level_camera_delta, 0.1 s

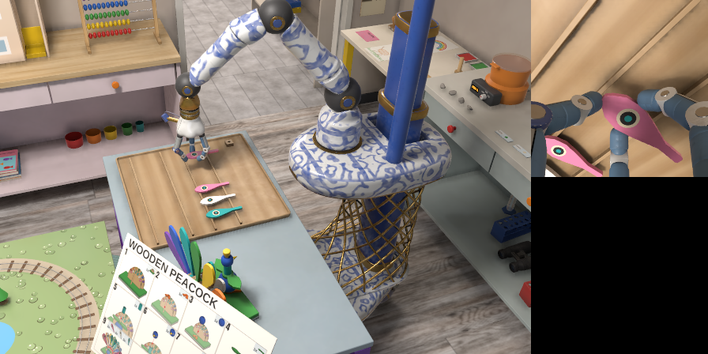R -212 1080 1474, -1 100 0, 81 1 59, 35, tips 0 -25 146, 24 13 146, -21 12 146. Base. Camera 1140, 1 62 78, 100 -2 0

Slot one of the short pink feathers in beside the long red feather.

R506496482497498501485t500504499i492497498m507498498
